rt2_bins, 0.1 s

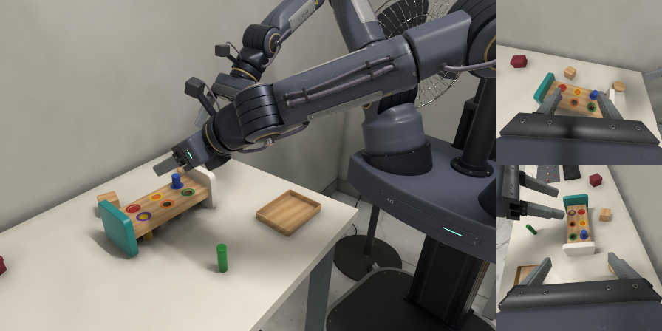R 429 -381 159, 67 8 -74, 13 -99 0, 110. L 574 -314 163, 27 -77 -57, -94 -33 0, 70. Camera 844 232 494, -55 -67 -50, -77 64 -2

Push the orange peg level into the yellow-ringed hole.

1 128 128 128 128 128 128 0 128 128 128 128 128 128 93
